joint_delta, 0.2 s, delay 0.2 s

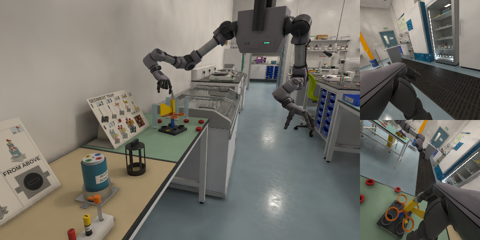R joints 20 46 82 82 -103 -84, 447 -467 1060, 0 0 -100, 4 100 0, 49, tips 15 1 124, 24 87 126, 5 44 74, -11 40 66, -27 38 59. L joints -29 4 122 134 67 -82, 326 314 931, 44 12 -89, -16 -96 -21, 96, tips 15 12 123, 26 -105 124, 5 -106 125, -16 -106 122, -40 -102 103. Torso joints 629. Base. Camera 1521 395 1284, -79 -54 -29, -57 82 0

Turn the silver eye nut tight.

R452512572525527540501t500501500i500503500m500500500r500500500l500500500 L501501500500501500500 B500500500
